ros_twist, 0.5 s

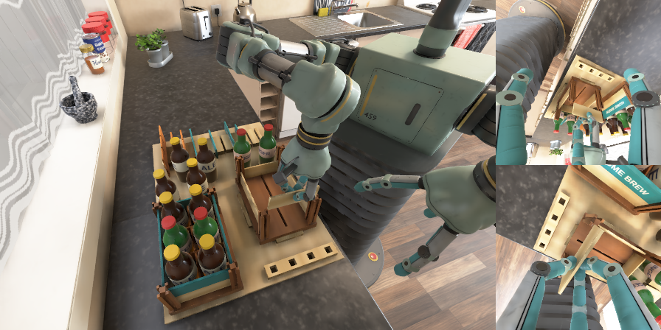R 456 -20 183, 8 -3 -100, -39 -92 0, 1, tips 0 -10 146, 5 5 145, -5 5 145. L 409 165 242, 3 -34 -94, 83 53 -17, 142, tips 0 82 147, 71 -41 147, -71 -40 147. Base. Camera 743 155 607, -45 -53 -72, -75 66 -2

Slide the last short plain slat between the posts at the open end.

right_twist: {linear: {x: -0.001, y: -0.004, z: -0.002}, angular: {x: 0.00, y: -0.01, z: 0.00}}
right_gripper: {position: 0.033}
right_thumb: {thumb_x: 0.000, thumb_y: 0.000, thumb_z: 0.000}
right_index: {index_x: 0.000, index_y: 0.000, index_z: 0.000}
right_middle: {middle_x: 0.000, middle_y: 0.000, middle_z: 0.000}
left_twist: {linear: {x: 0.000, y: 0.000, z: 0.000}, angular: {x: 0.00, y: 0.00, z: 0.00}}
left_gripper: {position: 0.142}
left_thumb: {thumb_x: 0.000, thumb_y: 0.000, thumb_z: 0.000}
left_index: {index_x: 0.000, index_y: 0.000, index_z: 0.000}
left_middle: {middle_x: 0.000, middle_y: 0.000, middle_z: 0.000}
cmd_vel: {linear: {x: 0.000, y: 0.000}, angular: {z: 0.000}}
